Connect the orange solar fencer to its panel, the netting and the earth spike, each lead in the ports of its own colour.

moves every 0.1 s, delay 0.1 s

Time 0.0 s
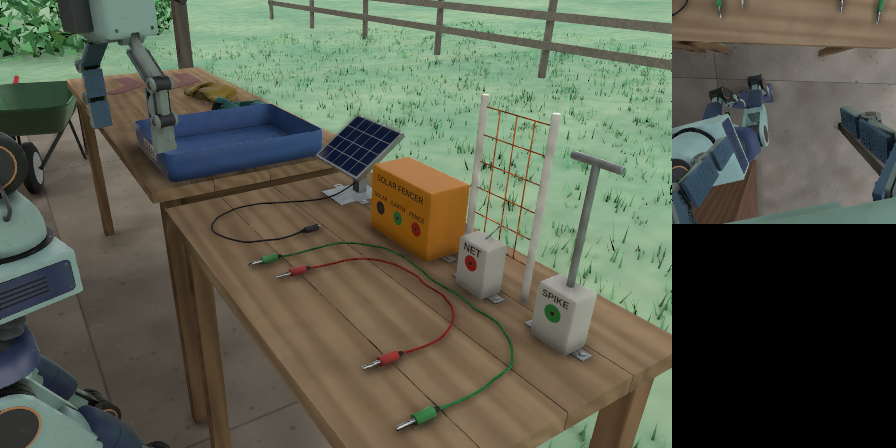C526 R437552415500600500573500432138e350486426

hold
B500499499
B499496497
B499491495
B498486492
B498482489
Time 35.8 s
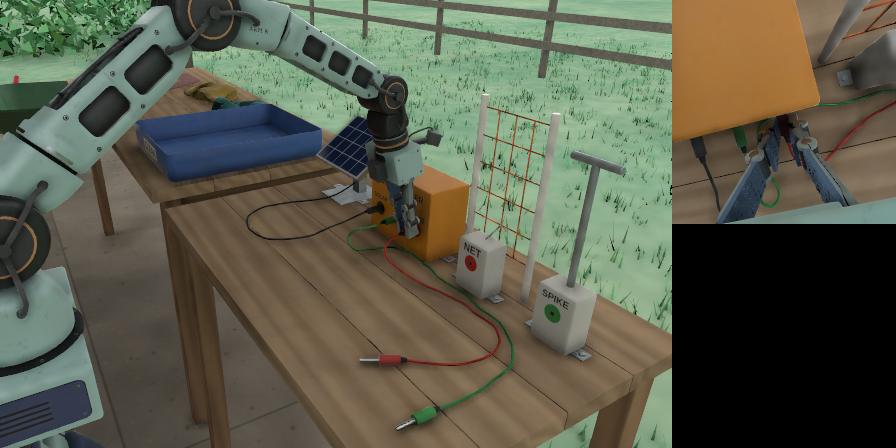C526 R537620497524596514550500414013e456519439

hold
R499501499500500500528
hold
hold
hold
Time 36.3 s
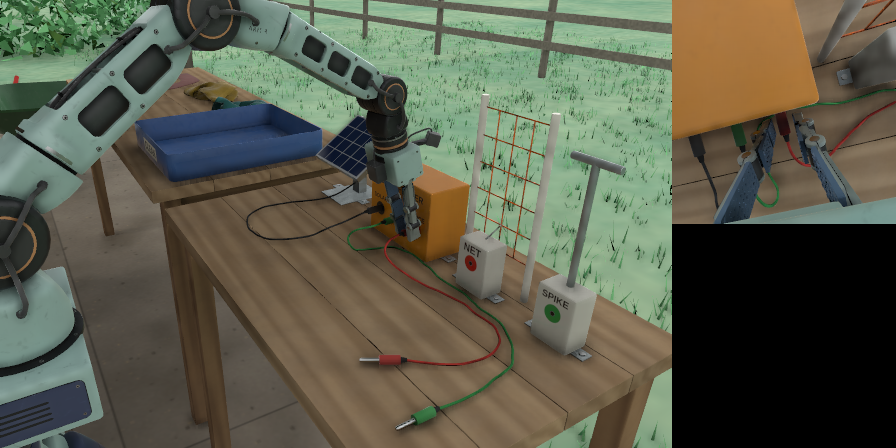C526 R537620496524596514550500414034e456519439

hold
hold
R498495498
R494486495
R490478487499507500500
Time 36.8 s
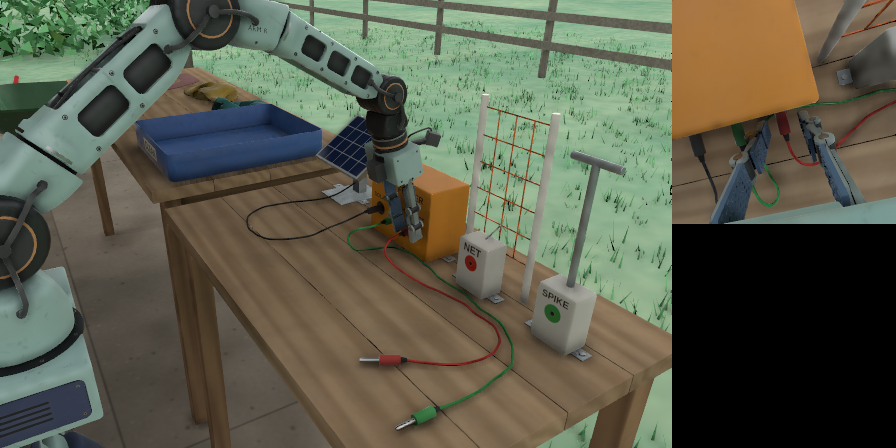C526 R536619496524596514550500414042e455518439

R487474476499520500500
R486478469499533501500
R490487464499541501500
R494496465499544501500
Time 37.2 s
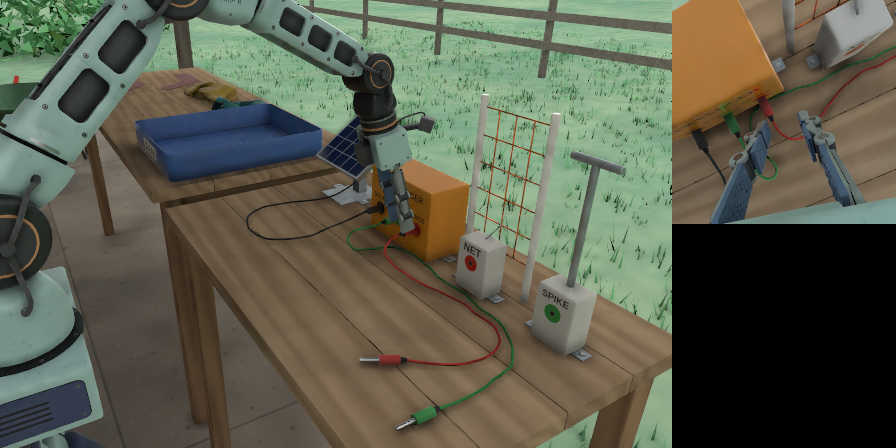C526 R531609487527596507525500403042e446509437

R496500467499547500500
R497501469499548500500
R498502471499547501500
R498502472499547501500
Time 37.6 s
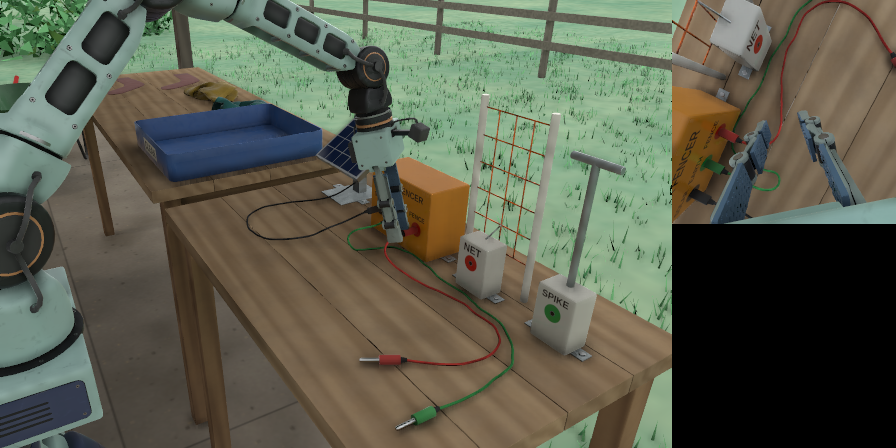C526 R529609471523597487450501413042e441511443

R498501472499547500500
R498501473499547500500
R499501472499548500500
R499502472500547500500
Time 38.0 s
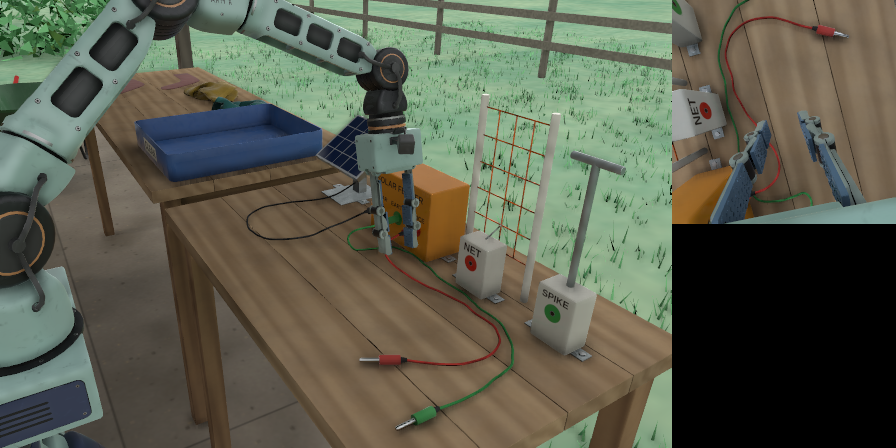C526 R528609459509597476406500466042e445517447

R498501472500547500500
R498501471500547500500
R498502471499546500500e515510497
R498501471499546500500e514508495
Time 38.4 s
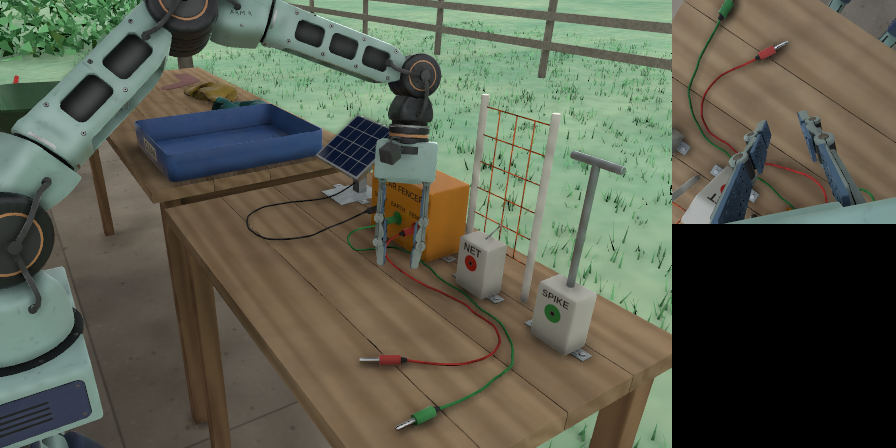C526 R527610447491597477406500535042e451521445

R498501469499547499500e514504492
R498501466499546499500e512501489
R497501466500545500500e511499488
R496504464500544500500
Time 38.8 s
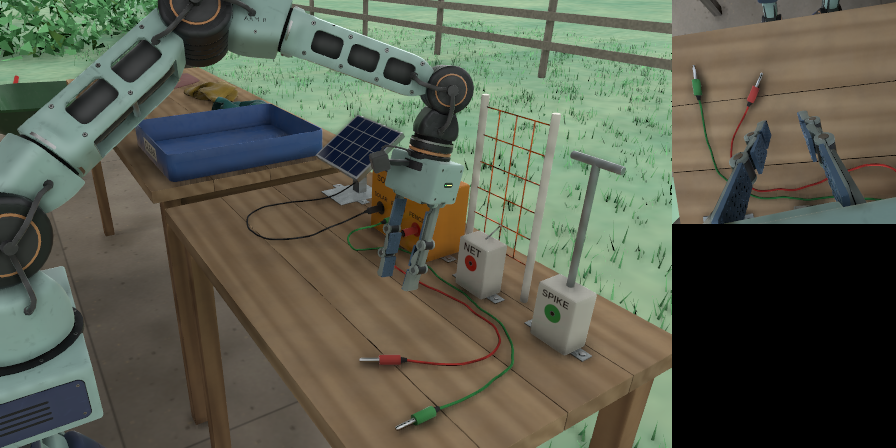C526 R526610433479597487450501587042e457522441

R496508460499542500500
R496515465499532500500
R497525474499518500500
R498528484499508500500
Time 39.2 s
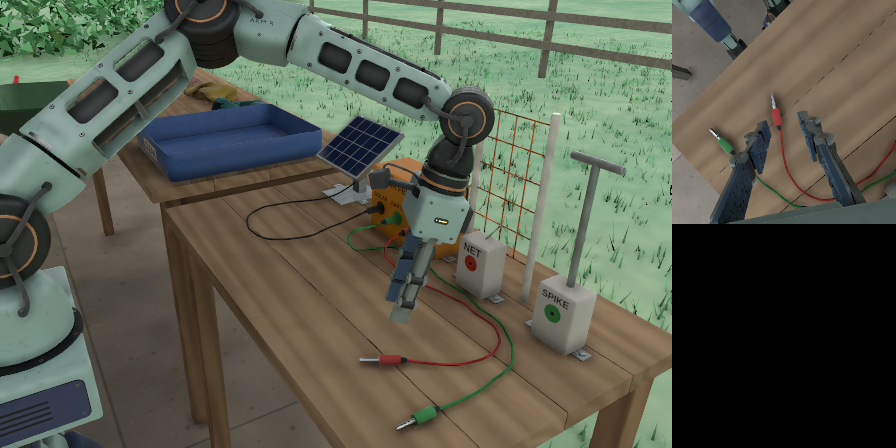C526 R524615417475597500503500600042e461522436

R499521493
R499512498
hold
hold
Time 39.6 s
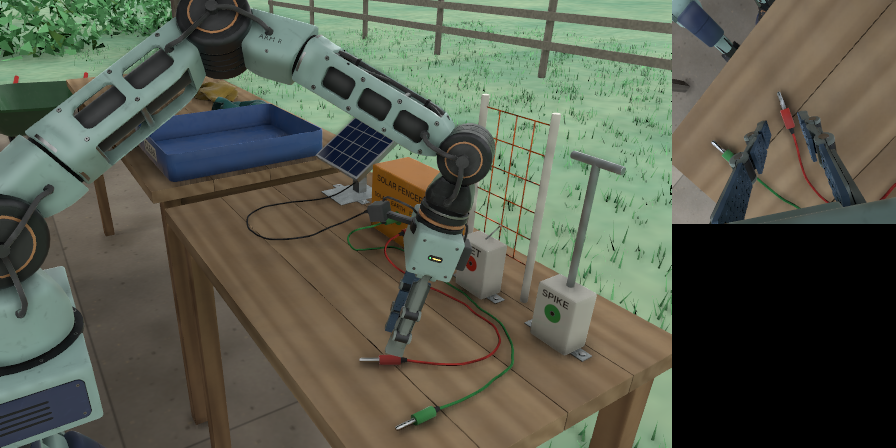C526 R524623415475597501507501600042e463525437

hold
R501506501501497500489
R500513502501494500500
R500517502500495500500
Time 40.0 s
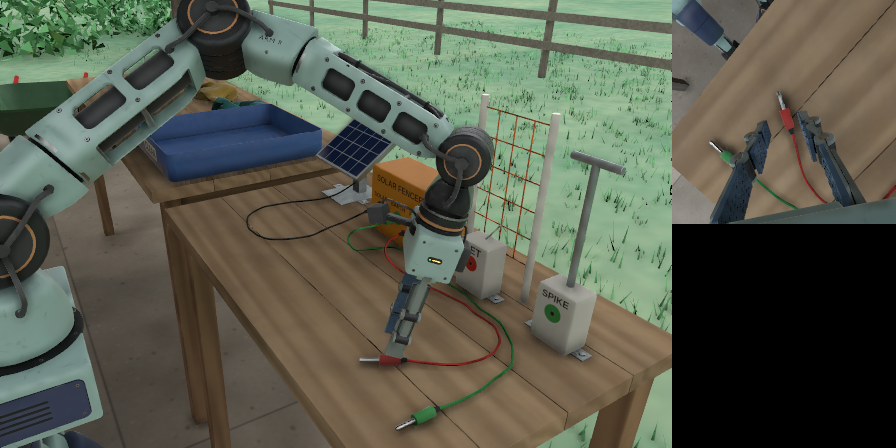C526 R524625415475597501504500600038e464526437

R500517502500497500500
R500515501
R500511500
R500506500
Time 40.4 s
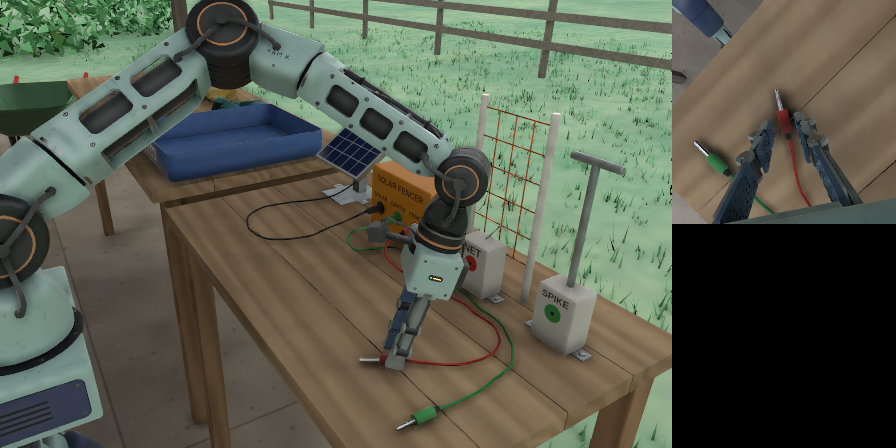C526 R524632416475597500500500600031e465529438

R500503500
R500502500
R500501500500499500500
hold
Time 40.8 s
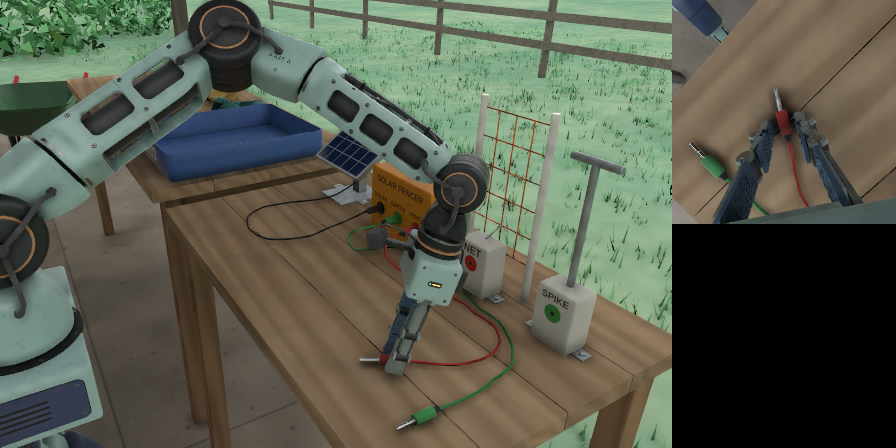C526 R524633416475597500500500600031e465529438

hold
R500501500500500500490
R500501500500500500490
R499501500500500500490
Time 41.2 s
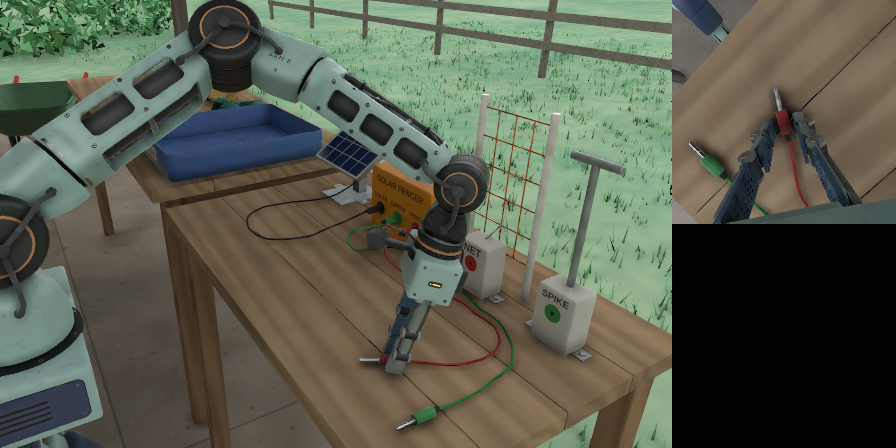C526 R524633416475597500499500600020e465529438

R499501500500500500480
hold
hold
hold
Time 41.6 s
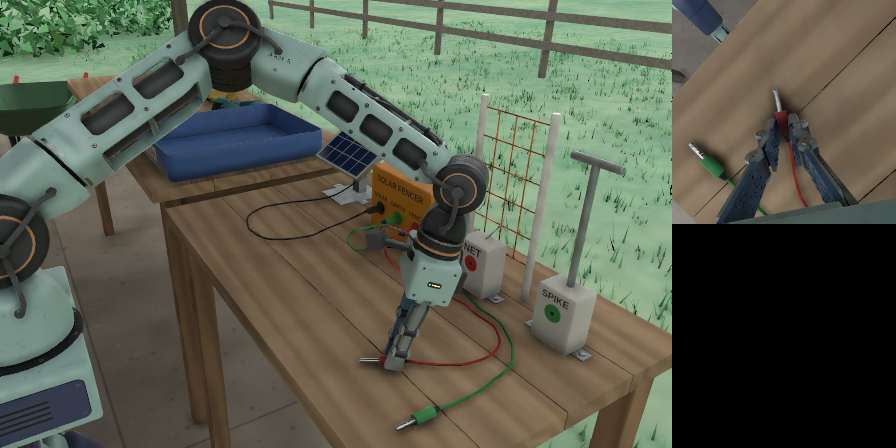C526 R524633416475597500499500600014e465529438

hold
R501495502500498500500
R503487505500494500500
R505482510500482500500
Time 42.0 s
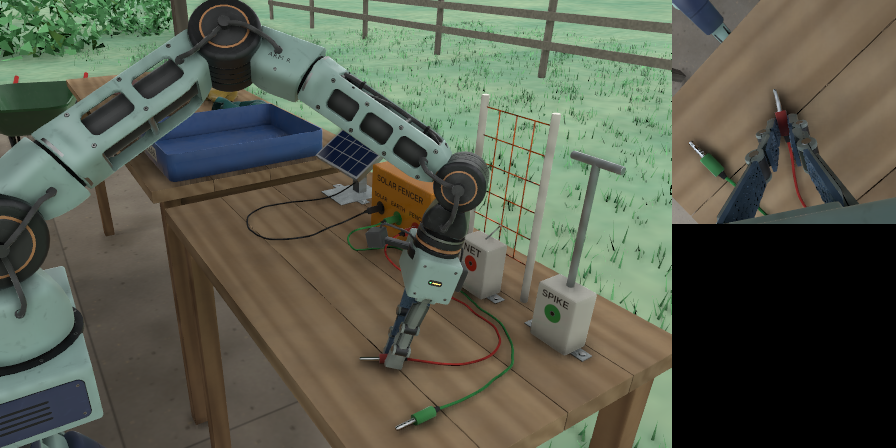C526 R524631416475597498495500600013e465528438

R507483515501466500500
R507487518501454500500
R508489519500449500500
R508491519500448500500
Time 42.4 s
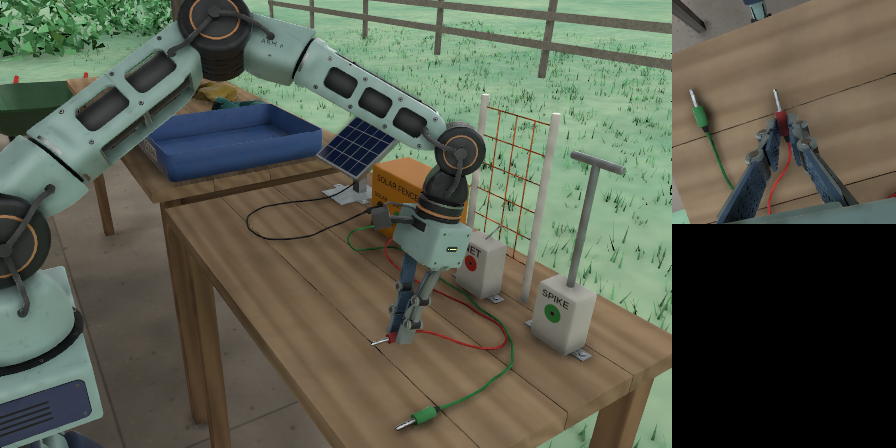C526 R527624424481597484438500578013e460525440

R507494517500449501500
R506495515500449500500e483489507
R506496515501448500500
R505496515501448500500
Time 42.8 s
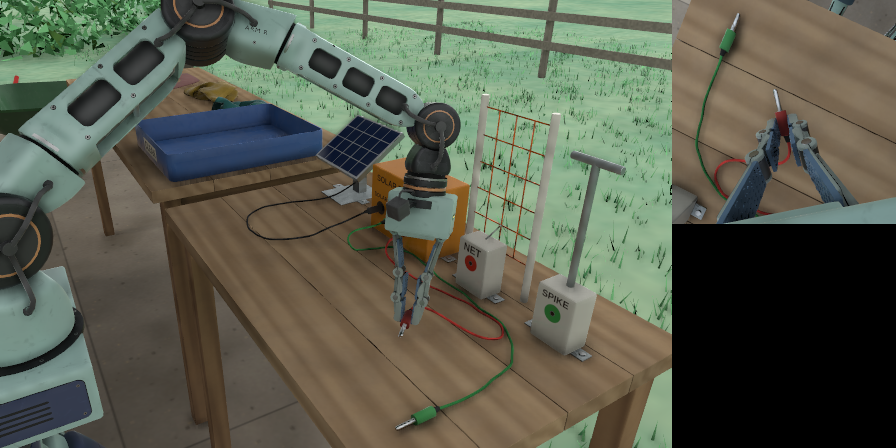C526 R530622430494597475403500523013e455522443

R506497514500448500500
R506497515500448500500
R506497514500448500500
R507497513500448500500
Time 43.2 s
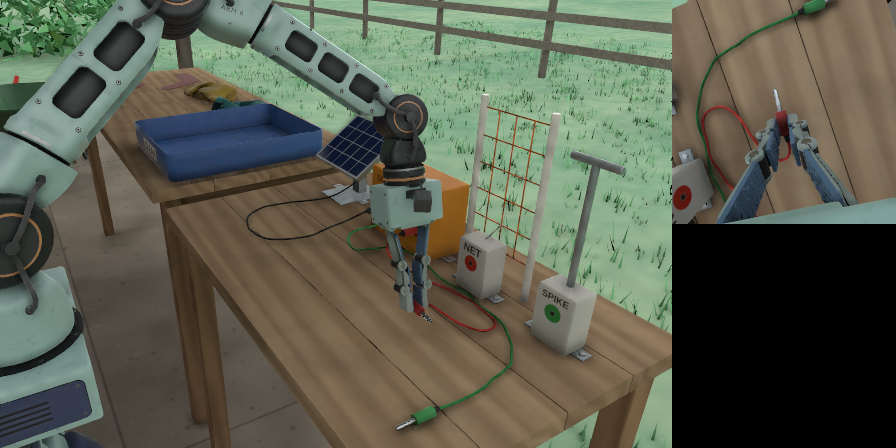C526 R533621437516596479420500439013e447511438

R507498514500449500500
R508498515501448500500
R509498516501448500500
R511498516501449500500
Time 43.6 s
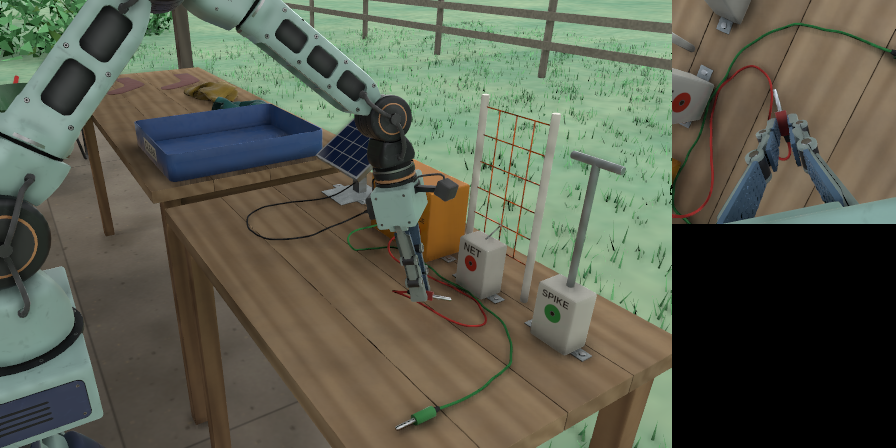C526 R537620443527596495485499401013e449504426

R512499518501449500500
R515499521501457500500
R518499524501471500500
R518501523501483500500
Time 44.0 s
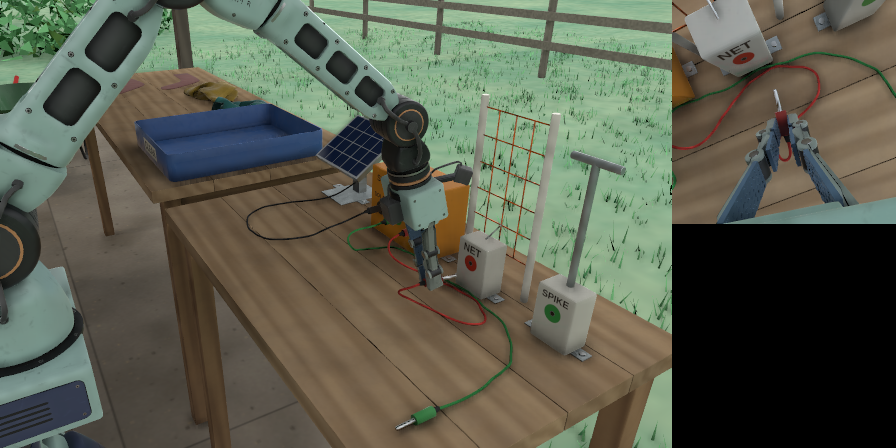C526 R543619452525596511545499411013e458506416

R515502516
R509501508
R504500504500500499500
hold
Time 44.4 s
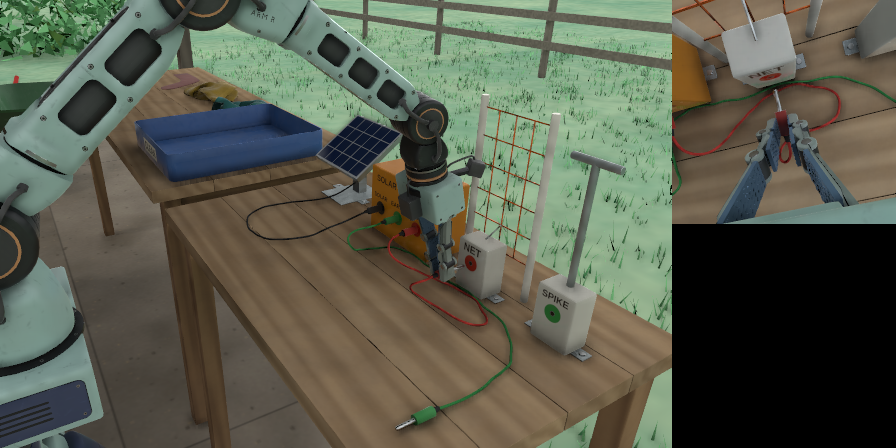C526 R547620456524596513551499414013e461510417

hold
hold
hold
hold
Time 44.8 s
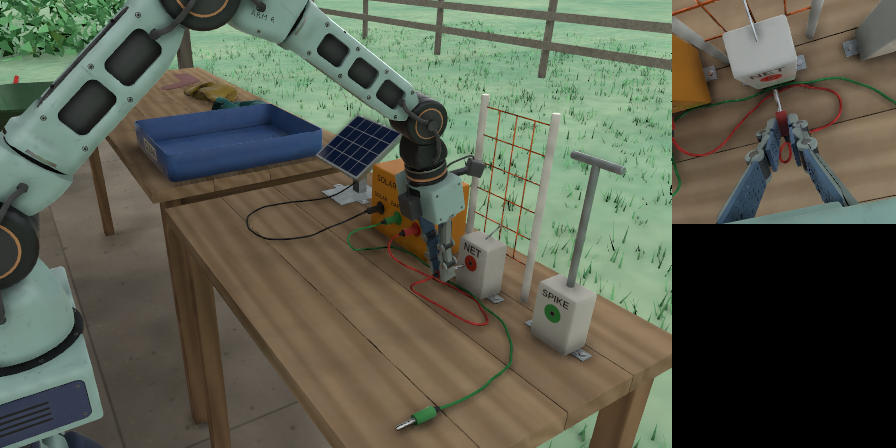C526 R547620456525596513550499414013e461510417

hold
R502500501
R504500503
R505500504
R505500503
R505499503
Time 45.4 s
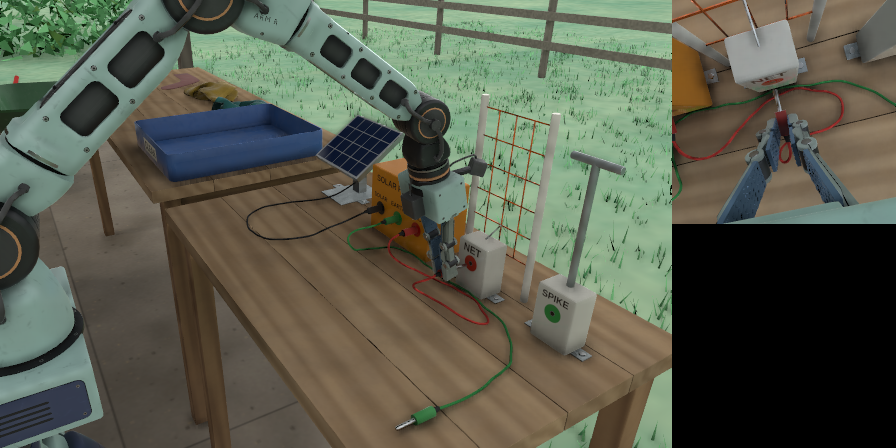C526 R549620458524596513550499414013e462511418

R505500503
R505501503
R505500503
R505499503
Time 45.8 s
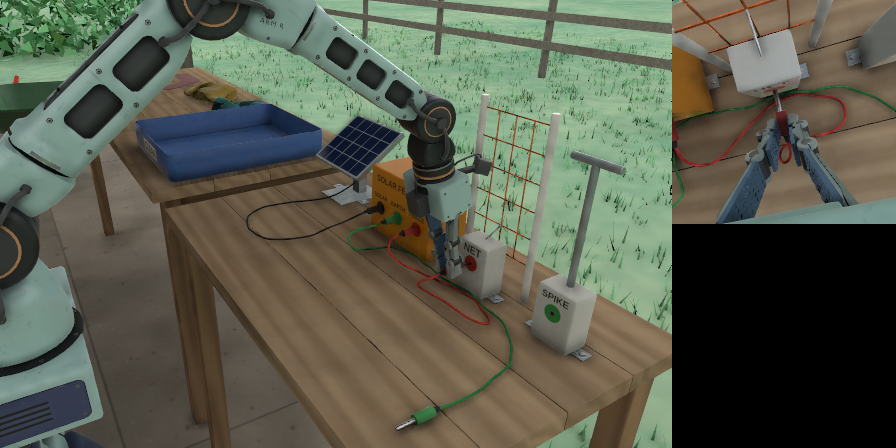C526 R551620459524596513550499414013e464513419

R505500503
R505500503
R505500503
R506500503
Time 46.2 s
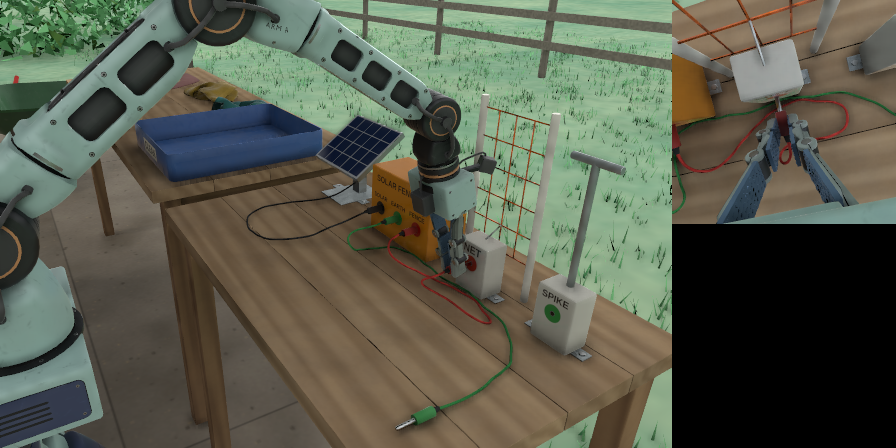C526 R553620460524596513551499414013e465515419

R507501504
R507501504
R507500504
R508501504
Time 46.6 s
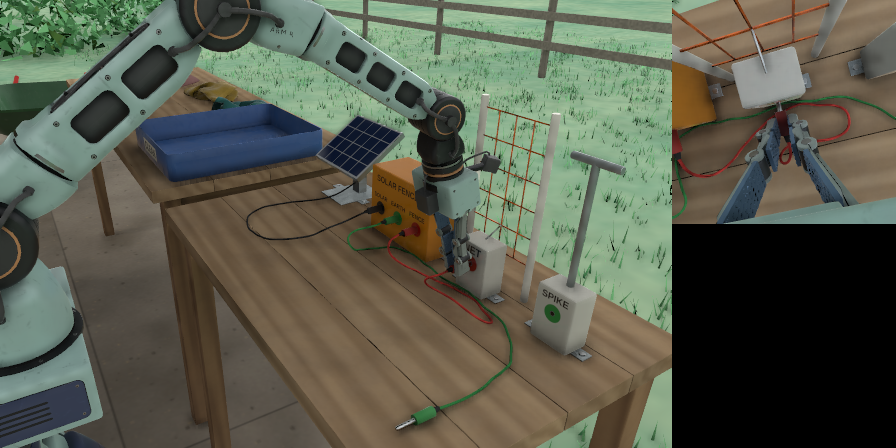C526 R554620461524596512551499414013e466516420

R509501505
R511500506501500499500
R512500507
R512500507
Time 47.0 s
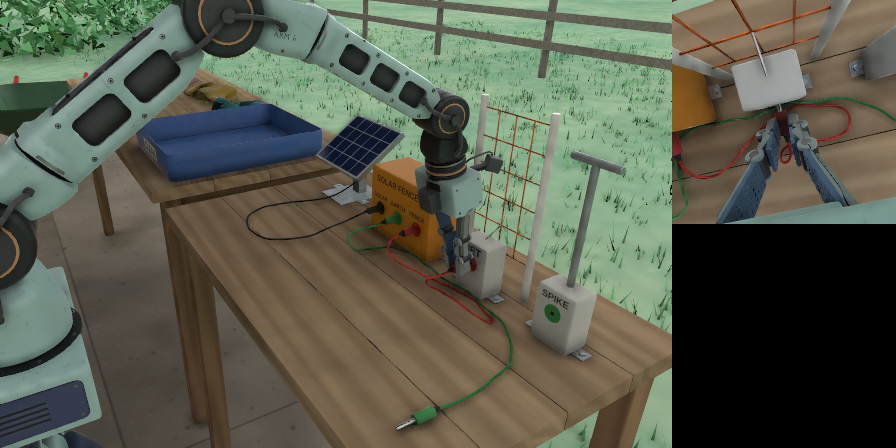C526 R556620462523597512551499414013e468518421

R511500506
R510500506
hold
hold
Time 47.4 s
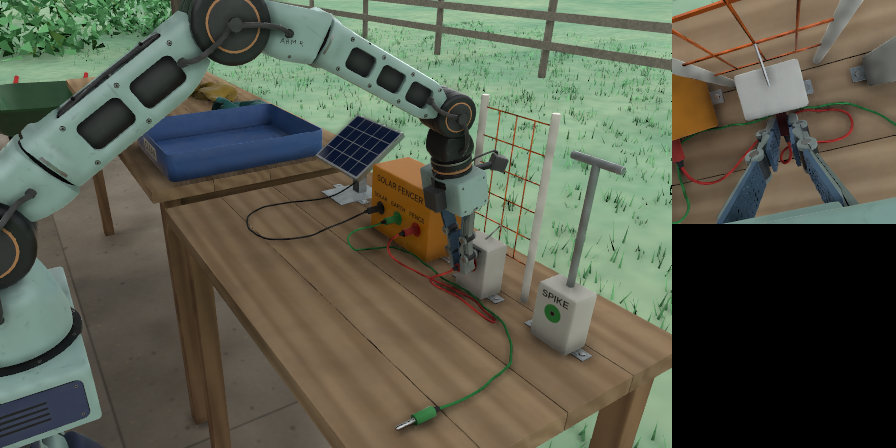C526 R557620462522597512551499414013e469520421

R504500502
R499500500
R498500499
hold
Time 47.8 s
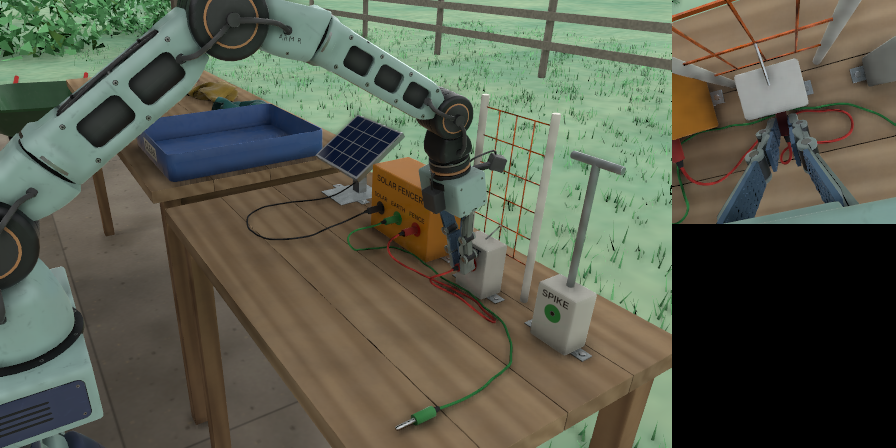C526 R557620462524596513551499414013e467518420

hold
R499500499500500500528
hold
hold
hold
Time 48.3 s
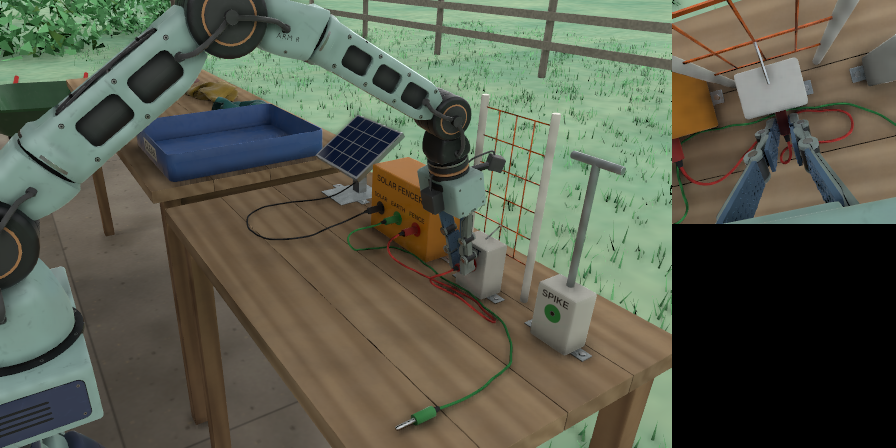C526 R557620462524596513551499414026e467517420

hold
hold
R499498500
R495490497
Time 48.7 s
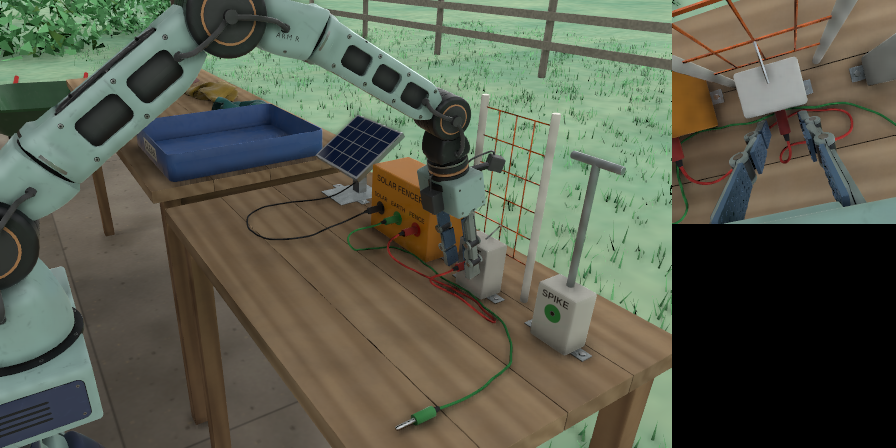C526 R557620462524596513551499414042e467517420

R491481492500502500500
R485475480500515500500
R482475469499530501500
R483483464499540501500
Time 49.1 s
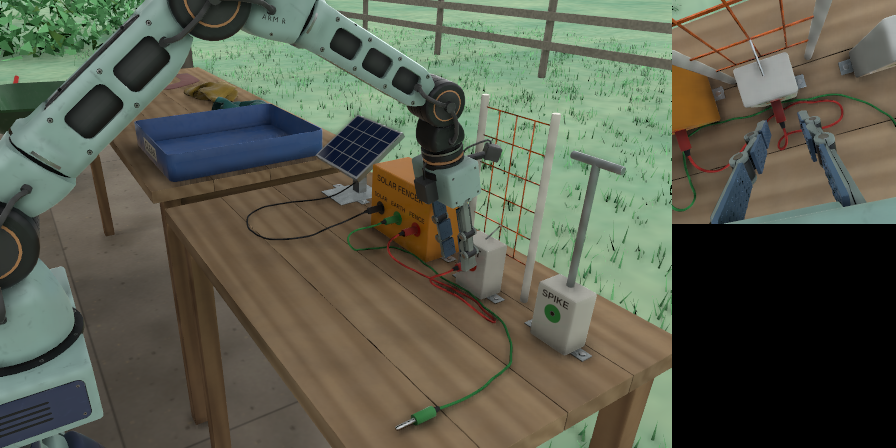C526 R552611456526596509537499407042e458508419

R486494463499545501500
R489500463499547501500
R490501465499548501500
R491502467499550501500
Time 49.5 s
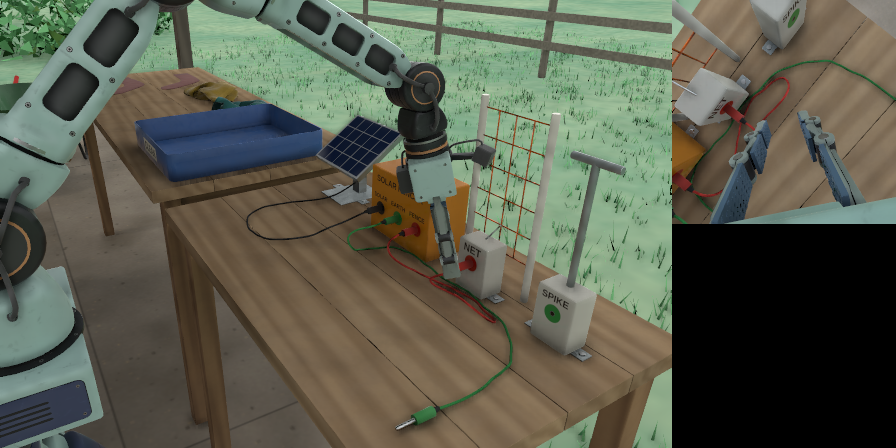C526 R546608440526596492472500404042e451505425

R492502469499549500500
R493501469500549500500
R493501468500550500500
R493501468499550500500
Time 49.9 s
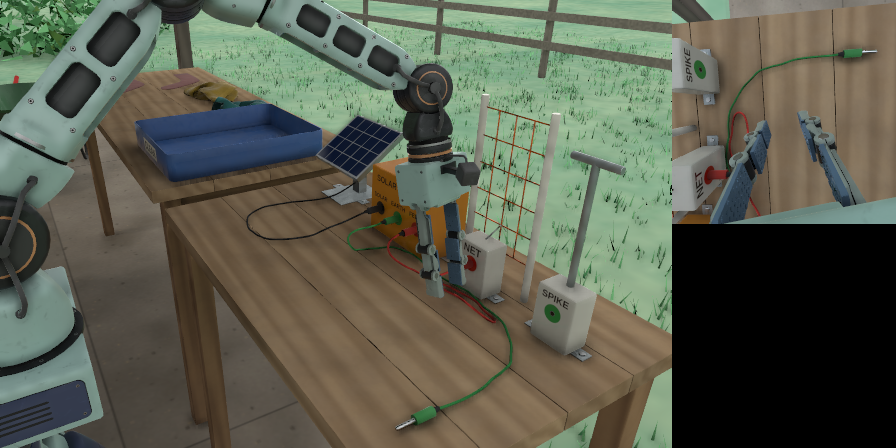C526 R542609427514597479414501448042e453510431

R493501469499548500500
R493501468500548500500
R493502466500548500500
R492502465499548500500
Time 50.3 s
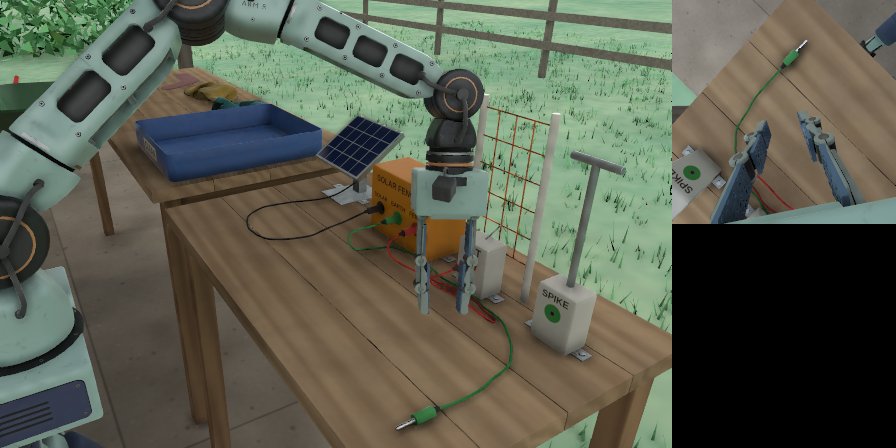C526 R539609413496597475402501519042e460516431

R491502463499547499500
R490505459499545499500
R490510459499540500500
R491520466500529500500
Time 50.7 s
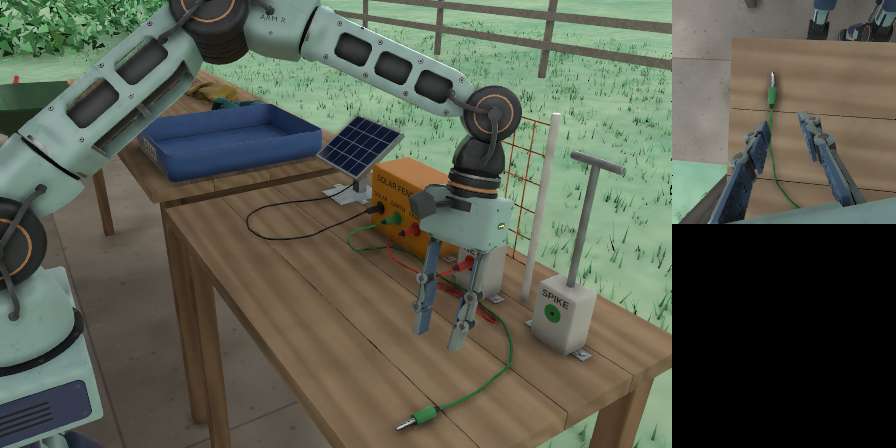C526 R535611396482597482436502577042e467520425

R493528476500516500500
R496526488499506500500
R499519496
R500509500
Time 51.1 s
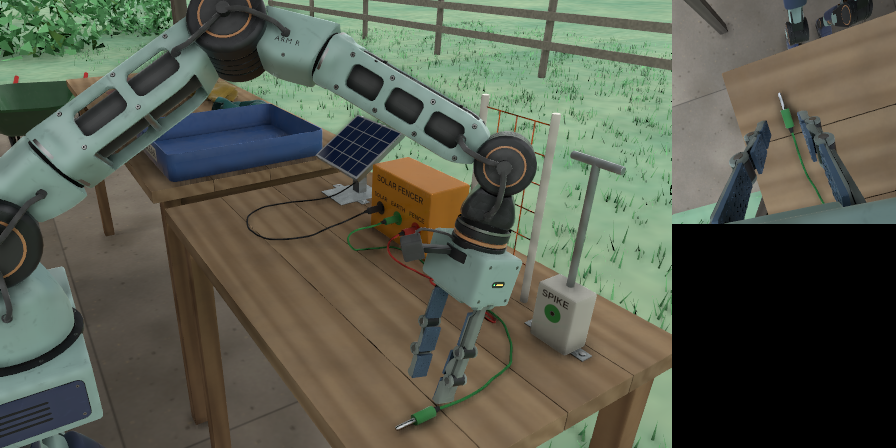C526 R533621387478597487454502589042e471524423

hold
R500500500
hold
R500501500500500500489
R499506501501498500500
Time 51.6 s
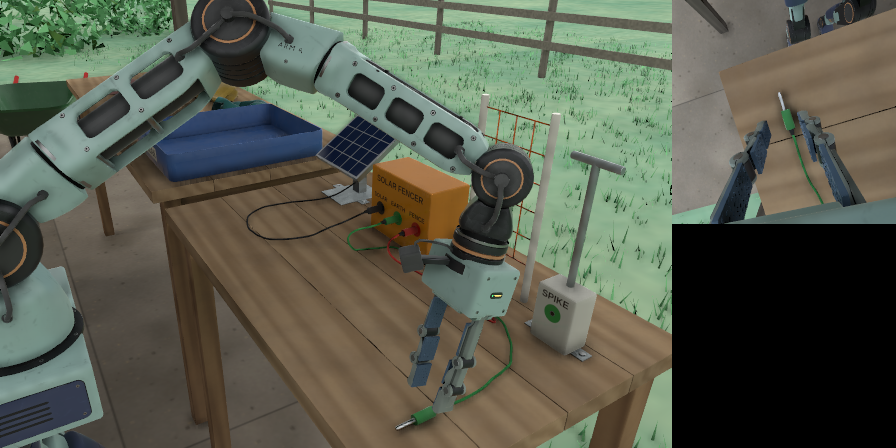C526 R533623387479597486454502589042e471524424

R499513503501496500500
R500517503500496500500
R500518502500497500500
R500515500
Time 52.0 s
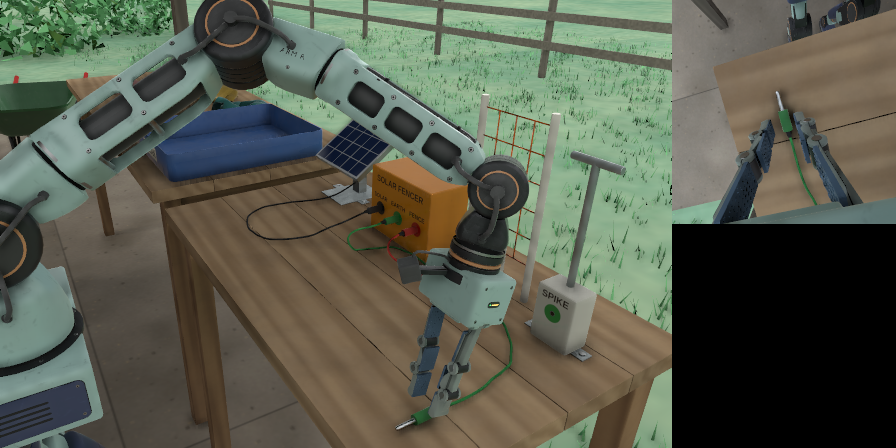C526 R532628388479597486450502587031e472526424

R499511500
R500507500
hold
R500501500
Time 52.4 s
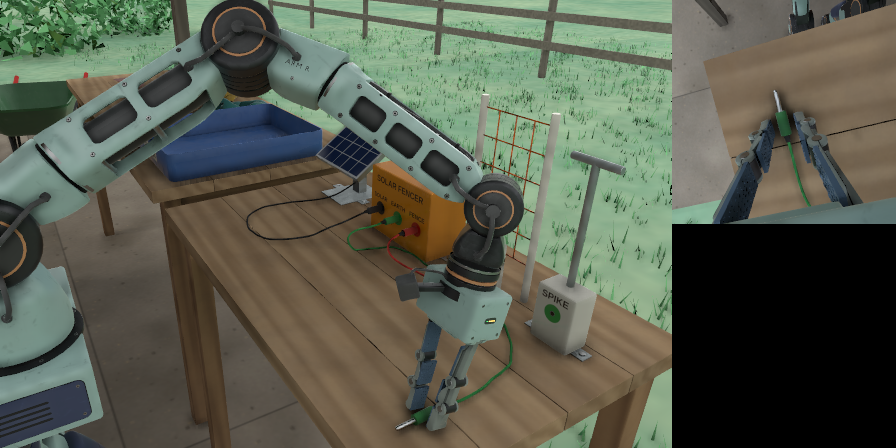C526 R532633388479597486449501586031e473528424

hold
hold
R500501500500500500469
hold
hold
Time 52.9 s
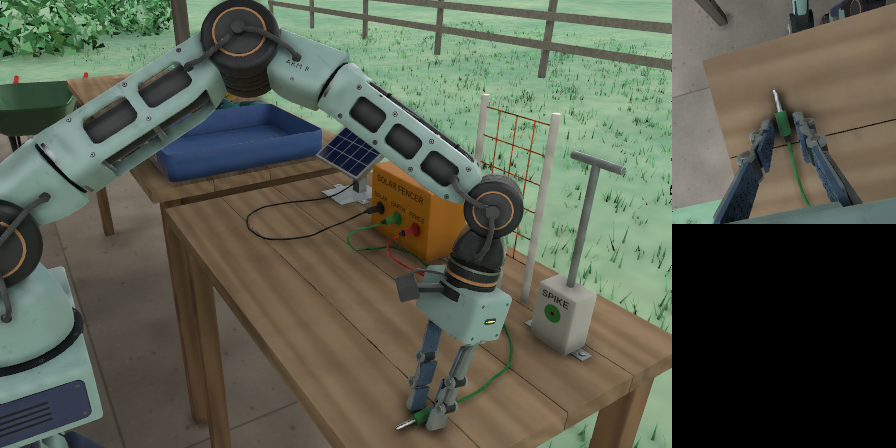C526 R532633389479597486449501586018e473528424

hold
hold
hold
R502495501500498500500
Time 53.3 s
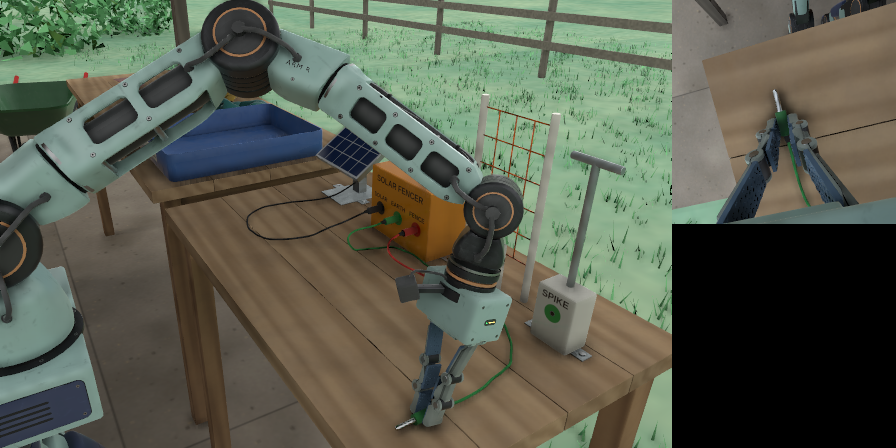C526 R532633388479597486449501586013e473528424

R504487503500495500500
R508482507500484500500
R513482512500467500500
R516485515500455500500
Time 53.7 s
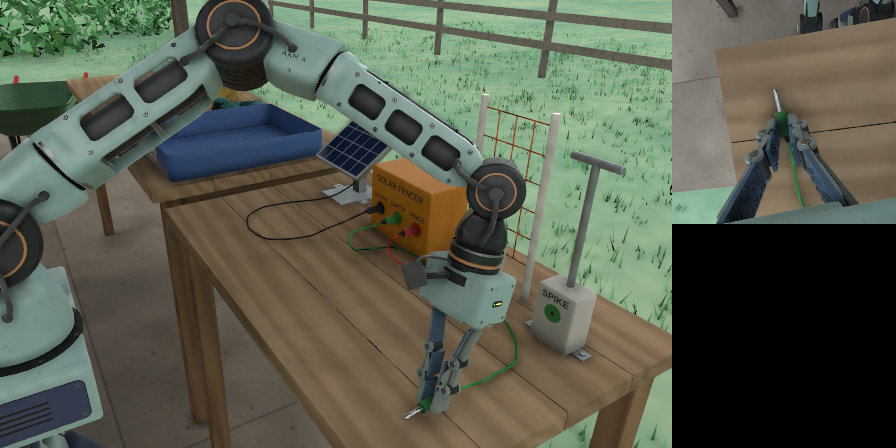C526 R536627391484597481428501569013e470525425

R516489515501452501500
R515492514501451501500
R514494513501450500500
R513495513500449500500
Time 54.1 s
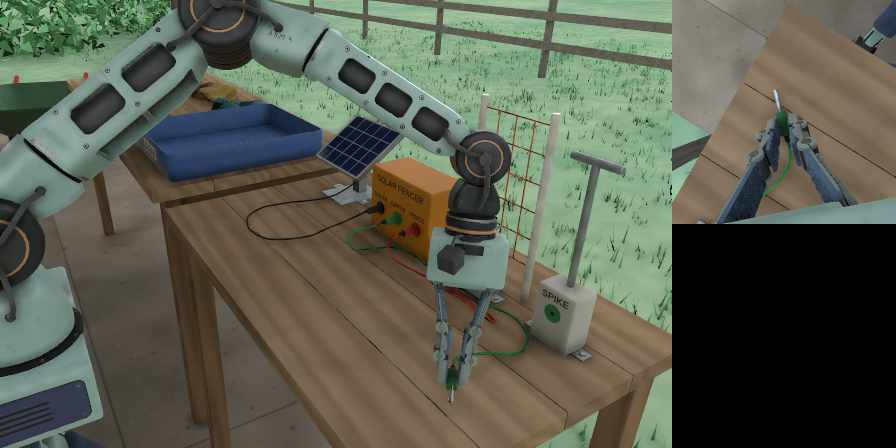C526 R542623397499597475400500503013e465518425

R513495512500450500500
R514496511501450500500
R514496511501450500500
R514497511501450500500
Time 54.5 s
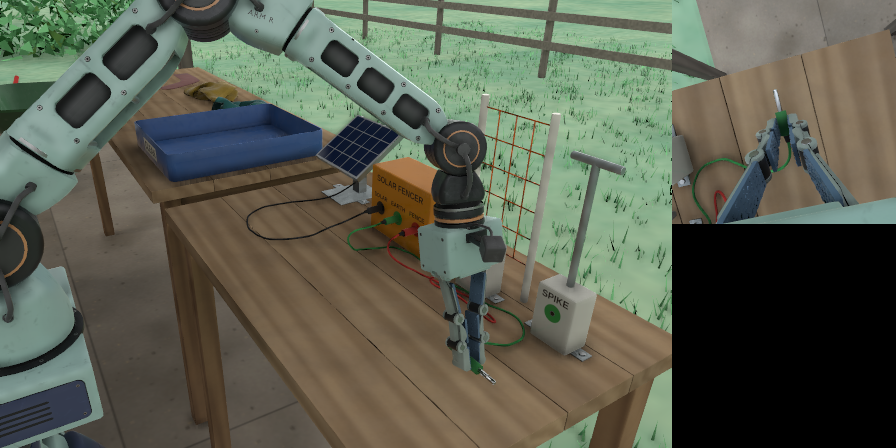C526 R548621402517597480425500434013e461510419

R514498511500450500500
R515498511500450500500
R517497512501450499500
R519497514501450499500
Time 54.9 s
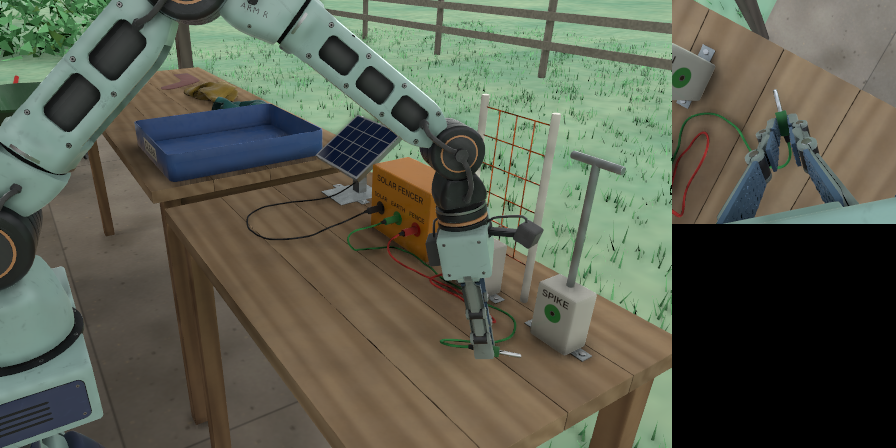C526 R555620407526596496490499401013e463507405

R521498515501450499500
R524500517501459500500
R527500518501474500500
R524501517501487499500
